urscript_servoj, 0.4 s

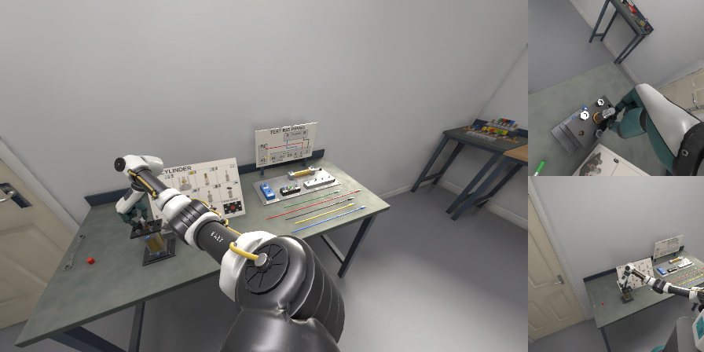R joints 57 28 50 51 -97 -68, 591 -394 1039, 0 0 -100, 54 84 0, 3, tips 16 34 125, 16 59 126, 7 45 70, -10 41 63, -22 41 56. Torso joints 444. Base. Head -74 35. Camera 17 -90 1564, 22 -79 -57, -96 -27 0
servoj([0.9900, 0.4804, 0.8707, 0.8959, -1.6916, -1.1794])
rq_move(246)
set_thumb([0.016, 0.034, 0.125])
set_index([0.016, 0.059, 0.126])
set_middle([0.007, 0.045, 0.070])
set_ring([-0.010, 0.041, 0.063])
set_little([-0.022, 0.041, 0.056])
set_torso([0.444])
set_base([0.000, 0.000, 0.0000])
set_head([-1.3001, 0.6077])

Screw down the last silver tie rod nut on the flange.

servoj([0.9900, 0.4797, 0.8698, 0.8942, -1.6904, -1.1799])
rq_move(243)
set_thumb([0.005, 0.034, 0.124])
set_index([0.026, 0.058, 0.126])
set_middle([0.007, 0.045, 0.069])
set_base([0.000, 0.000, 0.0001])
set_head([-1.2986, 0.6083])
